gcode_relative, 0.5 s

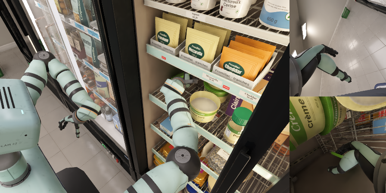R 769 -16 1151, 87 41 28, 33 -5 -94, 50, tips 13 8 104, 18 70 105, 3 72 105. L 242 261 947, -42 0 -91, 32 -93 -15, 80, tips 13 7 104, 17 -86 105, 3 -85 105. Camera 162 -391 1660, 48 55 -69, 72 -69 -5

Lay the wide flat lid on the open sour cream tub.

T1 G91 G1 X7.0 Y2.0 Z-21.3 A-15.1 B11.6 C-2.0 S32.7
T1 M100 (thumb) 0.1 6.1 0.0
T1 M100 (index) -0.4 -6.6 0.1
T1 M100 (middle) 0.0 -8.6 0.1
T2 G91 G1 X-0.1 Y0.5 Z-0.1 A0.0 B0.0 C0.0 S79.9
